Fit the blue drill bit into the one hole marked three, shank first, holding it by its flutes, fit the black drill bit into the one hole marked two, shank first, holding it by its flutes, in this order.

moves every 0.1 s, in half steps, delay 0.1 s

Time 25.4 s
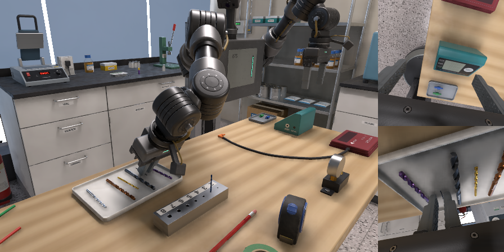C520 R477582395461583540428500431011e514500433 L613546480500600500427500432110e625465546

hold
R498502501500500500497
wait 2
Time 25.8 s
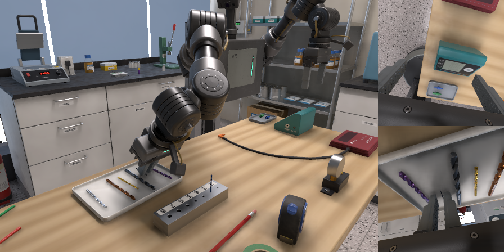C520 R477582395461583540428500431011e514500433 L613546480500600500427500432110e625466546

R498502501500500500497
hold
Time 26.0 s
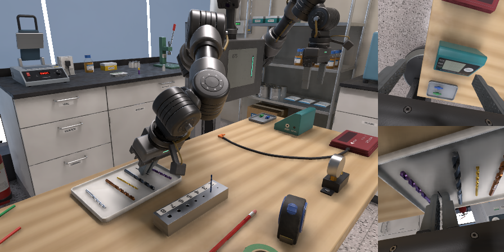C520 R477582395461583540428500431006e514501433 L613546480500600500427500432110e625466546

hold
hold
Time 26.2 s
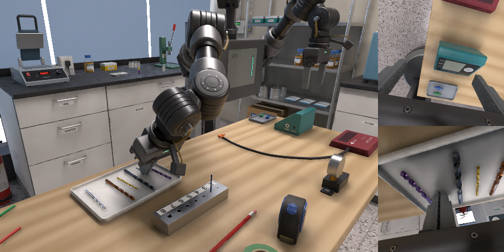C520 R477582395461583540428500431001e515501433 L613546480500600500427500432110e625466546

hold
R500496500
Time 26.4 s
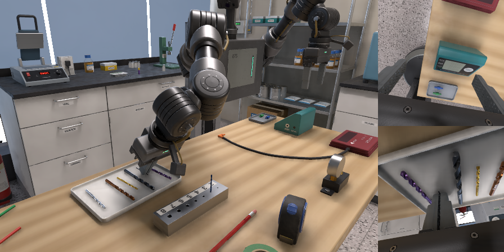C520 R477582395461583540428500431001e515501433 L613546480500600500427500432110e625466546

R502490499497500499500
R509480495493502494500
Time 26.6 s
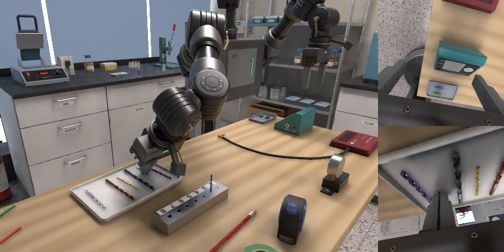C520 R477582395461583540428500431001e515501433 L613546480500600500427500432110e625466546

R516472492487502488500
R526470488478504482500
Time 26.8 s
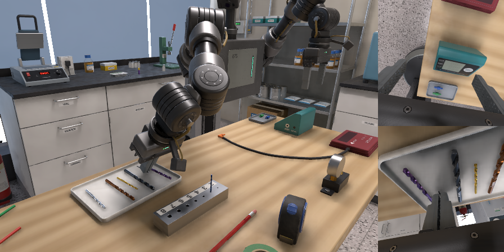C520 R477580394462584539428500431001e514498433 L613546480500600500427500432110e625466546

R533472486473504478500
R537474484469504475500
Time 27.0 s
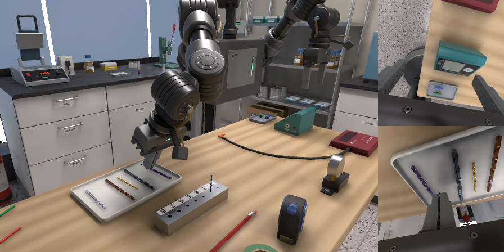C520 R480577393469590531427499432001e509493435 L613546480500600500427500432110e625466546

R540474481469504475500
R538474482469504475500
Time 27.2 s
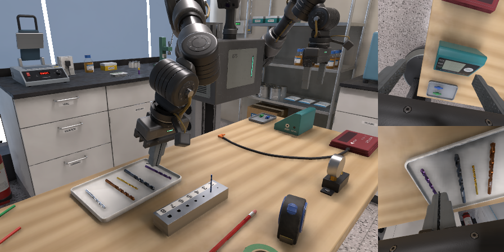C520 R484574391478595522426498433001e501486439 L613546480500600500427500432110e625466546

R538474482469504475500
R537474484469504475500
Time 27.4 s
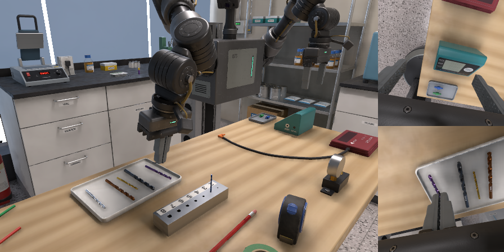C520 R487572390484598515425497434001e493482442 L613546480500600500427500432110e625466546

R537476484469504475500
R537478484469504473500
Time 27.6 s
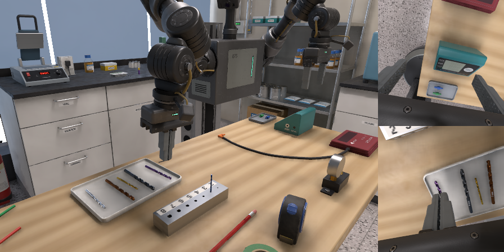C520 R492569388494600501423497436001e484479446 L613546480500600500427500432110e625466546

R537482484469504475500
R538486482469504475500e424512531
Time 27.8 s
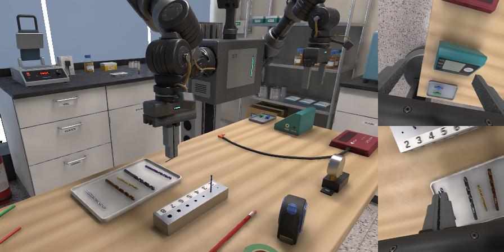C520 R495567386504600491422497437001e475479450 L613546480500600500427500432110e625466546

R537490480469504475500e429522527
R537494480469504475500e430532524
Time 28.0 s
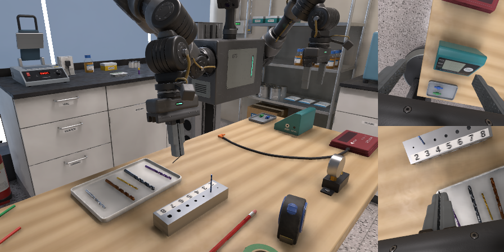C520 R499566384511597480421497439001e467480453 L613546480500600500427500432110e625465546

R535494480469504475500
R535494480469504475500
